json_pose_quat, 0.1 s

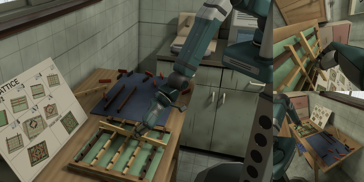R 32 689 75, 43 43 -79, -66 75 4, 0, tips 16 38 124, 16 56 125, 6 42 63. Base. Camera -665 1122 662, 76 -47 -45, -52 -85 1
{"arm": {"position": [0.032, 0.689, 0.075], "rotation": [0.294, -0.328, 0.888, 0.132], "gripper": 0.000, "thumb": [0.016, 0.038, 0.124], "index": [0.016, 0.056, 0.125], "middle": [0.006, 0.042, 0.063]}, "base": [0.000, 0.000, 0.000]}

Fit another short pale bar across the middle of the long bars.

{"arm": {"position": [0.034, 0.691, 0.065], "rotation": [0.295, -0.329, 0.887, 0.133], "thumb": [0.016, 0.048, 0.121], "index": [0.018, 0.047, 0.121], "middle": [0.006, 0.041, 0.062]}}
